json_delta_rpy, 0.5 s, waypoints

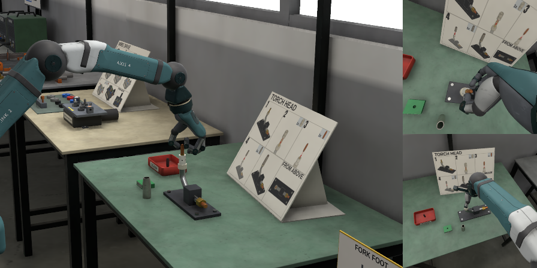R 692 -51 140, -20 39 -90, 71 -58 -40, 11, tips 17 28 107, 17 66 108, 7 43 74. Camera -447 -1491 693, 62 74 -26, 77 -64 1

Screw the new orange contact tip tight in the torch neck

{"arm": {"position": {"x": -3.1, "y": -2.0, "z": 0.6}, "rotation": {"roll": -2.7, "pitch": 0.9, "yaw": 9.8}, "grip": 0.11, "thumb": {"thumb_x": 0.3, "thumb_y": -0.1, "thumb_z": 0.0}, "index": {"index_x": -0.1, "index_y": -0.1, "index_z": 0.0}, "middle": {"middle_x": 0.0, "middle_y": 0.1, "middle_z": 0.2}}}
